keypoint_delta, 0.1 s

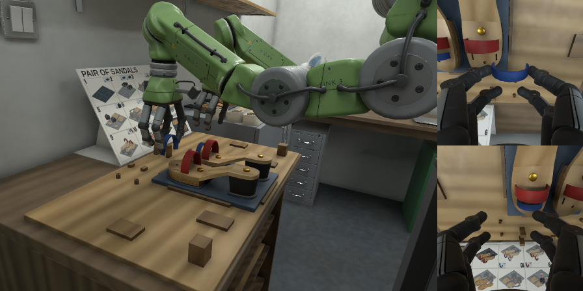R -12 224 860, -15 99 7, -41 0 -91, 68, tips 19 -42 147, 18 42 146, -18 41 146, -18 -42 147. L -116 228 669, 0 100 -1, -41 -1 -91, 50, tips 19 33 147, 18 -34 147, -18 -20 144, -18 20 145. Base. Camera 365, 2 33 94, 100 -7 0

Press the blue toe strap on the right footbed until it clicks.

R532497556519503498515503489t500499500i500501500m500501500r500498500 L518507542510500512497500484t500484496i500523494m500509497r500491497 B500500500
